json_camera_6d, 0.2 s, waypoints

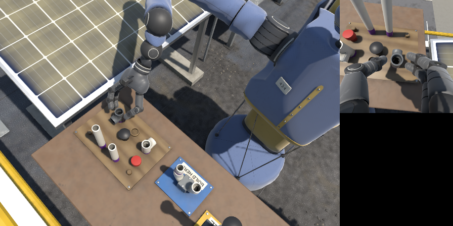R -189 -14 986, -48 77 41, -76 -60 25, 48, tips 0 -35 176, 15 35 178, -15 35 178. Base. Camera 939, 8 -48 -87
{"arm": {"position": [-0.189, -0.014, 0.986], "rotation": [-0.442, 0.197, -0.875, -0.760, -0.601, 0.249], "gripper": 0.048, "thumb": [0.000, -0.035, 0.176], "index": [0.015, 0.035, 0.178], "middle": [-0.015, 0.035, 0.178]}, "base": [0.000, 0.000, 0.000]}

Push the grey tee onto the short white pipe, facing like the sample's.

{"arm": {"position": [-0.193, -0.004, 0.998], "rotation": [-0.453, 0.191, -0.871, -0.756, -0.600, 0.262], "gripper": 0.028, "thumb": [0.000, -0.024, 0.176], "index": [0.015, 0.023, 0.178], "middle": [-0.015, 0.024, 0.178]}, "base": [0.000, 0.000, 0.000]}
